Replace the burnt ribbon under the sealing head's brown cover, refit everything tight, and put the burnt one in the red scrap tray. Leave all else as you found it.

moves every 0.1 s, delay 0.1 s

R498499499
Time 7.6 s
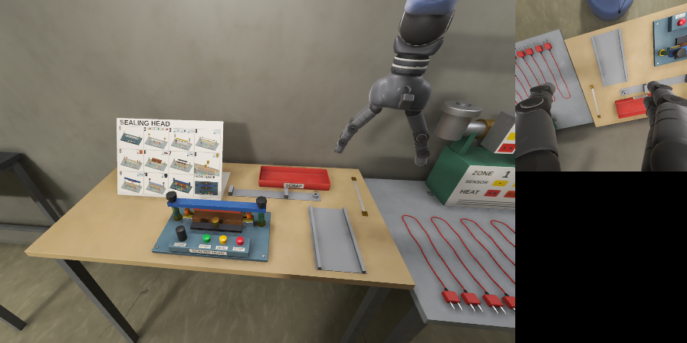C535 R576569368500600500408500540152t500408677i515590678m485590678e634464275 E523535

B498501506
R499499499 B493505521
B487509539
B483512552
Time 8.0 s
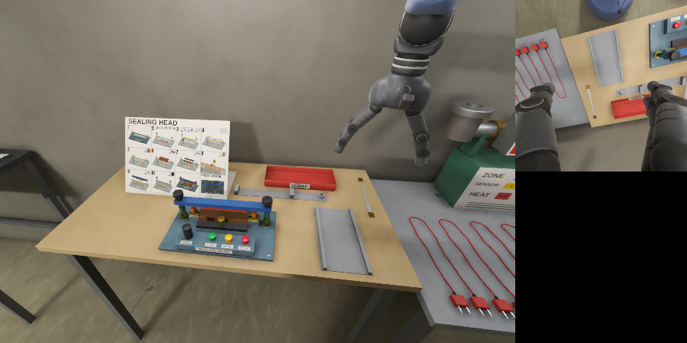C535 R576570368499600500408499540152t500408677i515590678m485590678e635464273 E523535

B481513556
B482512552
B487509539
B494505521
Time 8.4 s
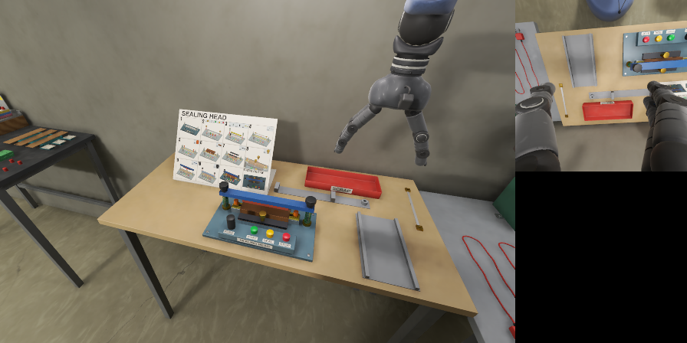C535 R576569368500600500408500540152t500408677i515590678m485590678e637464273 E523535

hold
hold
hold
hold
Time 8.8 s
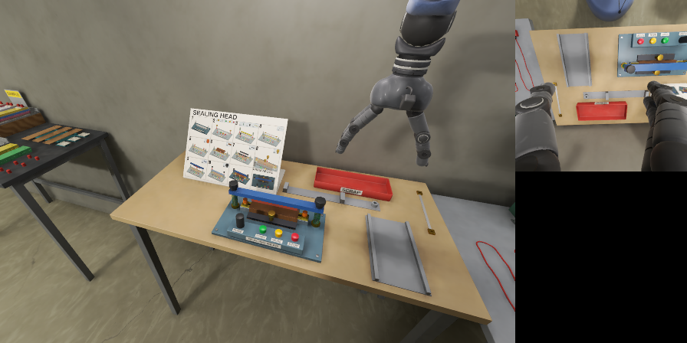C535 R577570368500600500409500540152t500408677i515590678m485590678e634465275 E523535

R496498499 B500500500
B500503508
B500508525
B499514542
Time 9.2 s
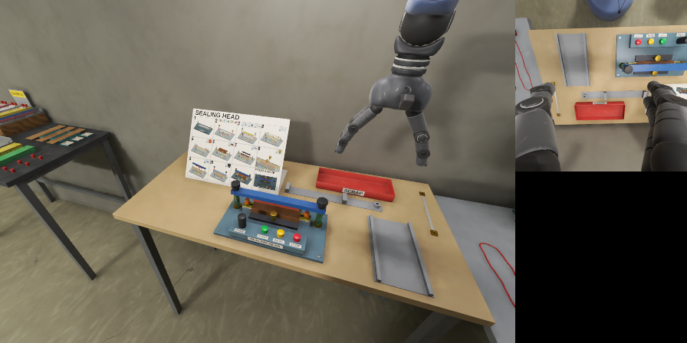C535 R576569368499600500408499540152t500408677i515590678m485590678e635465274 E523535

B499518554
B499519556
B500516550
B500511535
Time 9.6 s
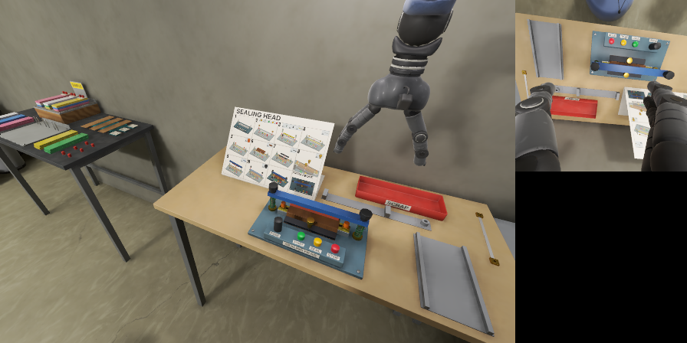C536 R576570368500600500408500540152t500408677i515590678m485590678e636464272 E523535

B500505516
hold
hold
hold
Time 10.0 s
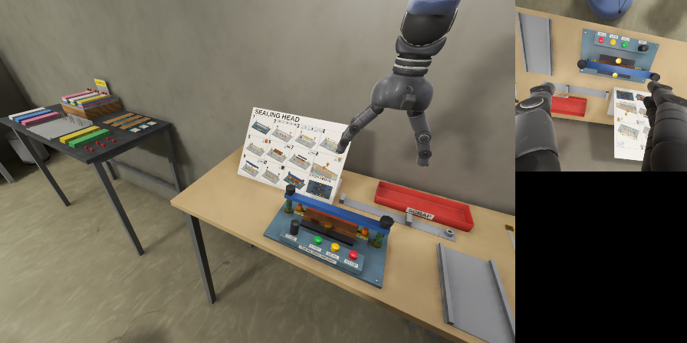C535 R577569367500600500409500540152t500408677i515590678m485590678e635464274 E523535

hold
hold
hold
hold
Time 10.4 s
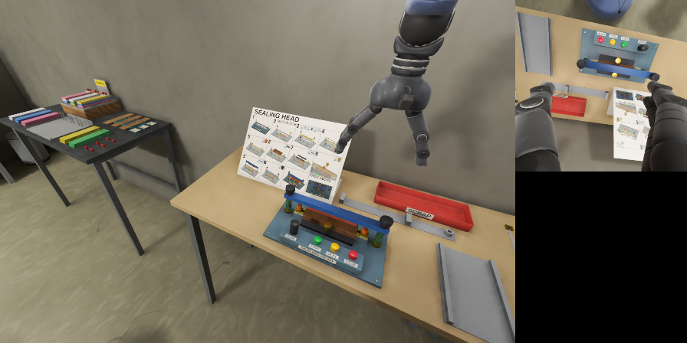C535 R577570368500600500408500540152t500408677i515590678m485590678e635465275 E523535

E497501
E479507
E449516
E420525
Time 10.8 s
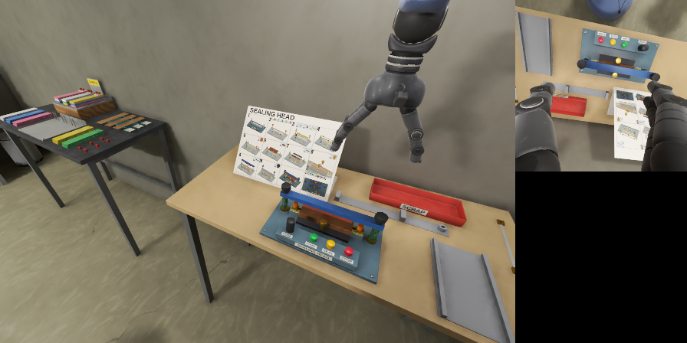C536 R571569371500600500407500537152t500408677i515590678m485590678e633464280 E521536

E405530
E413528
E440519
hold
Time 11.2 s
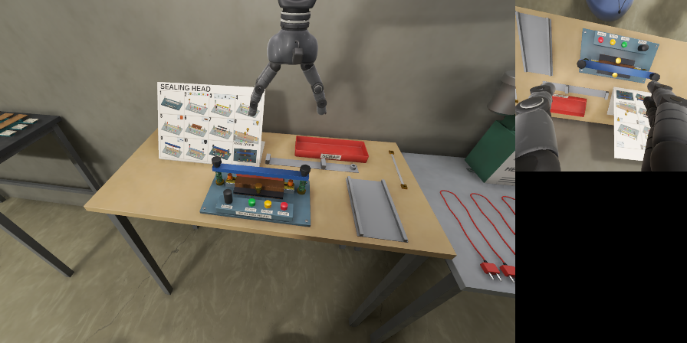C543 R515567387500600500400500501152t500408677i515590678m485590678e605462324 E500542

hold
hold
hold
hold
hold
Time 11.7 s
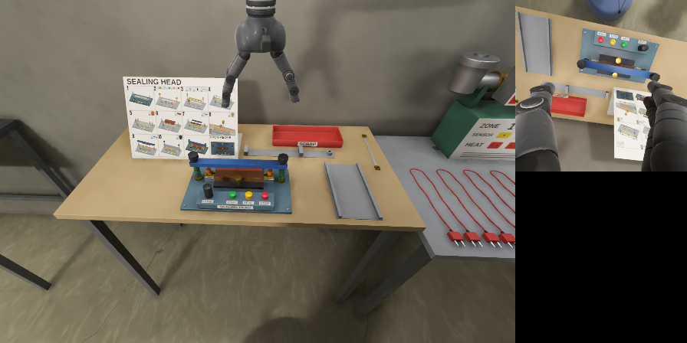C544 R503566388500600500400500494152t500408677i515590678m485590678e598461332 E496543

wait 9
R502504498500505500500t500503500i500497500m500497500
R505509497500510500500t500512500i500488500m500488500
R508513497500513500500
R509515497500514500500t500510499i500490499m500490499
